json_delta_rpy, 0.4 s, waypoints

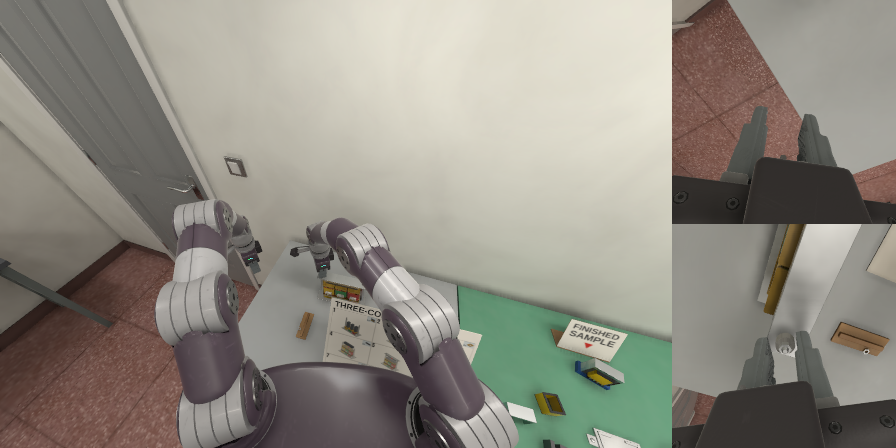R 496 92 158, 0 0 -100, -94 -33 0, 23. L 494 352 170, 0 0 -100, -82 -57 0, 31. Base. Camera 25 8 905, 70 4 -71, 6 -100 0

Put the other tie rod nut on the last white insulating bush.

{"right": {"position": {"x": -20.1, "y": 16.9, "z": 16.8}, "rotation": {"roll": 0.0, "pitch": 0.0, "yaw": 9.8}}, "left": {"position": {"x": -0.2, "y": 0.0, "z": 0.1}}, "base": {"forward": 0.1, "left": 0.1, "turn_left": 0.0}}
